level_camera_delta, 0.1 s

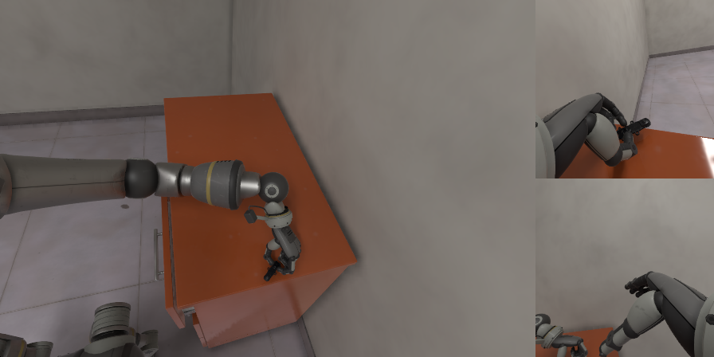R 77 416 -11, 16 35 92, 91 -41 0, 81, tips 13 -10 103, 18 89 104, 3 90 105, -11 90 102, -24 88 86. L 96 618 238, -25 90 -35, -79 1 61, 6, tips 15 -25 91, 15 -49 92, 5 -37 55, -8 -34 49, -18 -34 45. Camera 647, 9 76 64, 99 -12 0

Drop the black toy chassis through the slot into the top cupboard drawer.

R500500500500500500500 L492492501509504487494t500496498i501504498m500500500r500500500l500500500
